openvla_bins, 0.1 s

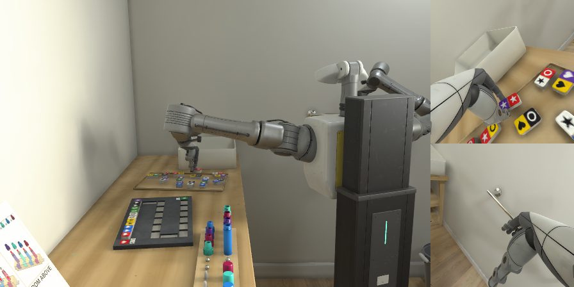R 740 -162 2107, 2 98 20, -30 -18 93, 104, tips 9 -10 133, 25 112 135, 7 113 135, -11 113 131. L -103 115 1950, 2 98 20, -28 20 -94, 10, tips 16 -32 134, 16 -69 135, 7 -47 73, -11 -44 64. Base. Camera 1349, -2 -98 -20

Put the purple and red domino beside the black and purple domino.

128 128 128 128 128 128 255 128 128 128 128 128 128 128 128 128 128 128 128 123 125 116 128 125 127 0 128 128 128 128 128 128 128 128 127 128 128 127 128 128 128
